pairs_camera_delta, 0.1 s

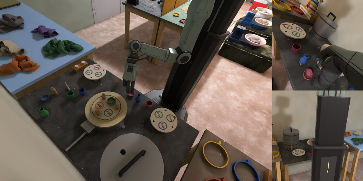R -32 -27 943, -8 63 77, -17 76 -63, 66, tips 19 14 149, 30 99 150, 8 99 150, -14 49 79. Base. Camera 816, 8 -63 -78

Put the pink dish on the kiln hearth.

position x=+2 y=+15 z=+21 rotation rx=+0.2 ry=-0.6 rz=-0.7 grip=+1 thumb thumb_x=+0 thumb_y=+0 thumb_z=+0 index index_x=+0 index_y=+0 index_z=+0 middle middle_x=+0 middle_y=+0 middle_z=+0 ring ring_x=+0 ring_y=+0 ring_z=-1 | base forward=+0 left=+0 turn_left=+0.0
